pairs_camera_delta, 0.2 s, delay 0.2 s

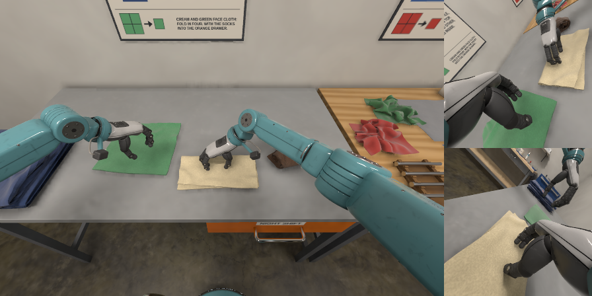R -18 65 682, -3 66 75, -100 1 -4, 50, tips 15 14 125, 21 80 126, 4 79 125. L -258 4 609, 4 61 79, -57 66 -48, 46, tips 15 -16 124, 21 -77 126, 4 -77 126. Base. Head 0 49. Camera 1398, 0 -66 -75

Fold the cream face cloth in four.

R: position x=+0 y=+3 z=+4 grip=-1 thumb thumb_x=+0 thumb_y=+0 thumb_z=+0 index index_x=+0 index_y=+0 index_z=-1 middle middle_x=+0 middle_y=+1 middle_z=+0 | L: position x=+0 y=+0 z=+0 grip=+1 thumb thumb_x=+0 thumb_y=+0 thumb_z=+0 index index_x=+0 index_y=+0 index_z=+0 middle middle_x=+0 middle_y=+0 middle_z=+0 | base forward=+0 left=+0 turn_left=+0.0
